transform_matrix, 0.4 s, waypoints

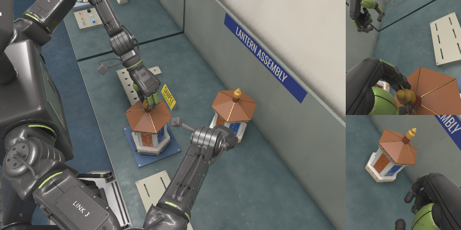R 502 -259 1010, 0 0 -100, 87 50 0, 17, tips 17 24 106, 17 69 108, 6 43 74, -10 40 66, -21 39 59. L 371 4 1010, 0 1 -100, -40 92 1, 20, tips 15 -30 124, 23 -66 125, 6 -65 125, -10 -42 56, -22 -42 51. Base. Camera 218 -588 1731, 24 56 -80, 92 -40 0
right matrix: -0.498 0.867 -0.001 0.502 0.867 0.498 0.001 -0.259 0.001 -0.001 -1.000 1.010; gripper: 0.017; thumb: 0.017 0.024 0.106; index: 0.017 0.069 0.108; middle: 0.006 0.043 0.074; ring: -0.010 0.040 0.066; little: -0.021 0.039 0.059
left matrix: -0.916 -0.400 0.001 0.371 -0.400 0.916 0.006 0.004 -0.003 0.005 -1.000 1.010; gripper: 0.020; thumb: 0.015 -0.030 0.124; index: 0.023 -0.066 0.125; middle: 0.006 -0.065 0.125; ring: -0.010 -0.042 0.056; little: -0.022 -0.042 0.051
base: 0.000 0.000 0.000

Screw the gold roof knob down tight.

right thumb: 0.016 0.024 0.106; index: 0.017 0.070 0.108; middle: 0.007 0.043 0.074; ring: -0.010 0.040 0.065
left matrix: -0.996 0.092 -0.002 0.372 0.092 0.996 0.001 0.004 0.002 0.001 -1.000 1.010; gripper: 0.005; thumb: 0.016 -0.039 0.121; index: 0.023 -0.060 0.124; middle: 0.006 -0.059 0.123; ring: -0.010 -0.043 0.056; little: -0.021 -0.042 0.051
